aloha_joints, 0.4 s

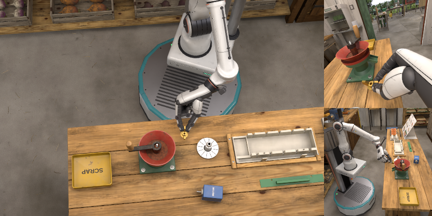R joints -32 -8 133 -89 65 156, 579 89 65, 73 13 -68, 17 -99 0, 0, tips 20 57 176, 23 78 178, 9 64 89, -14 61 80, -31 60 72. Torso joints 343. Base. Camera 1255 158 1764, -39 -10 -91, -30 95 3
[-0.559, -0.140, 2.318, -1.556, 1.131, 2.722, 0.00, 0.020, 0.057, 0.176, 0.023, 0.078, 0.178, 0.009, 0.064, 0.089, -0.014, 0.061, 0.080, -0.031, 0.060, 0.072, 0.343, 0.000, 0.000, 0.000]

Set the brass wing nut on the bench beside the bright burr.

[-0.565, -0.070, 2.360, -1.607, 1.097, 2.852, 0.00, 0.023, 0.074, 0.170, 0.026, 0.061, 0.171, 0.009, 0.063, 0.090, -0.014, 0.061, 0.079, -0.031, 0.060, 0.073, 0.343, 0.000, 0.000, 0.000]
